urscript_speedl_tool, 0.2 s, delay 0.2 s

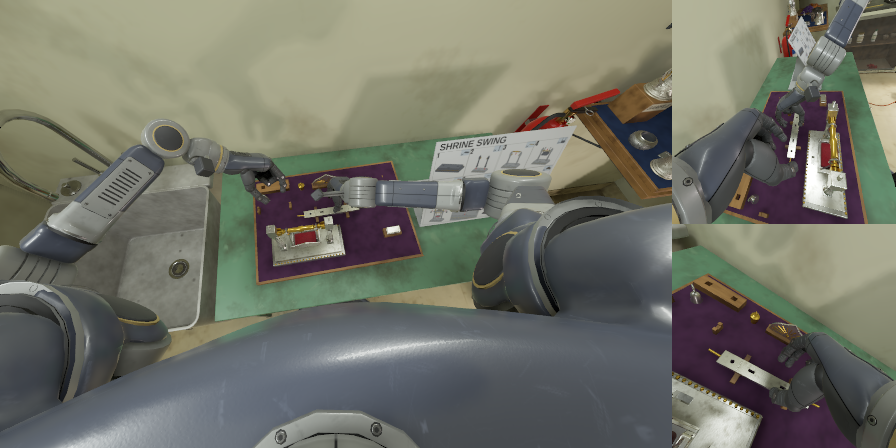R -6 666 356, -16 98 -11, -19 8 98, 42, tips 15 18 124, 23 75 125, 6 75 125, -10 40 66, -21 39 60. L -161 501 293, 26 91 -33, -77 0 -63, 22, tips 15 -21 125, 15 -73 125, 6 -44 74, -10 -40 66, -22 -39 60. Base. Head -9 67. Camera 752, 0 92 38, 100 0 0

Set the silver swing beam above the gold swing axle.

speedl(in_tool([-0.001, -0.002, 0.014, 0.00, 0.00, 0.00]), a=5) # right
rq_move(144) # right
set_thumb([0.000, 0.000, 0.000]) # right
set_index([0.000, 0.000, 0.000]) # right
set_middle([0.000, 0.000, 0.000]) # right
set_ring([0.000, 0.000, 0.000]) # right
set_little([0.000, 0.000, 0.000]) # right
speedl(in_tool([0.000, 0.000, 0.000, 0.00, 0.00, 0.00]), a=5) # left
rq_move(196) # left
set_thumb([0.000, 0.000, 0.000]) # left
set_index([0.000, 0.000, 0.000]) # left
set_middle([0.000, 0.000, 0.000]) # left
set_ring([0.000, 0.000, 0.000]) # left
set_little([0.000, 0.000, 0.000]) # left
set_base([0.000, 0.000, 0.00])
set_head([0.00, 0.00])
